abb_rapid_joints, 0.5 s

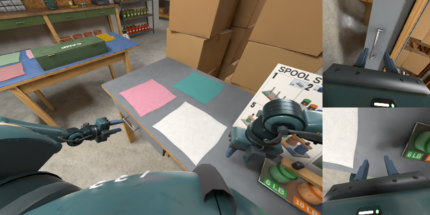R joints 88 50 -98 127 -98 83 78, 350 -164 873, 1 0 -100, 0 -100 0, 45. L joints 55 83 -113 105 -94 -24 75, 405 358 746, 78 -39 -49, 45 -19 87, 44. Torso joints 355. Base. Head 18 46. Camera 106 25 1284, 66 22 -72, 31 -95 0
T_ROB_R: MoveAbsJ [88.1,49.6,-98.1,127.1,-97.6,82.7,78.4], vmax, fine, tool0;
T_ROB_R: g_MoveTo 44.7;
T_ROB_L: MoveAbsJ [55.3,82.8,-112.8,105.5,-94.4,-24.1,75.3], vmax, fine, tool0;
T_ROB_L: g_MoveTo 43.8;
Set_torso [354.7];
Set_base [0.0,0.0,0.0];
Set_head [18.3,45.8];

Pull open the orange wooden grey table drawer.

T_ROB_R: MoveAbsJ [87.9,49.6,-98.3,127.1,-97.8,82.6,78.4], vmax, fine, tool0;
T_ROB_L: MoveAbsJ [4.3,76.2,-57.0,98.3,-119.2,-22.8,89.5], vmax, fine, tool0;
Set_torso [355.6];
Set_base [-0.1,-0.2,0.0];
